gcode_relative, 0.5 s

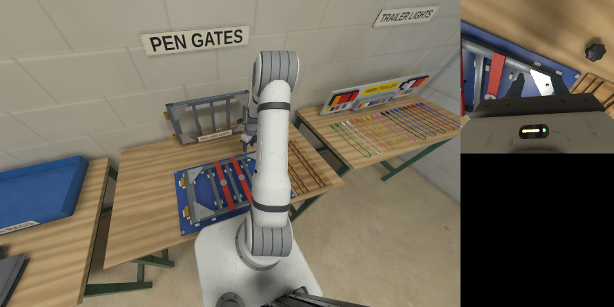R 538 -166 90, 0 1 -100, 47 -88 -1, 55. Base. Camera -4 126 776, 60 -20 -78, -31 -95 0

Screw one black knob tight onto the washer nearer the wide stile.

G91 G1 X74.3 Y-98.5 Z-5.0 A0.1 B0.0 C13.5 S54.8
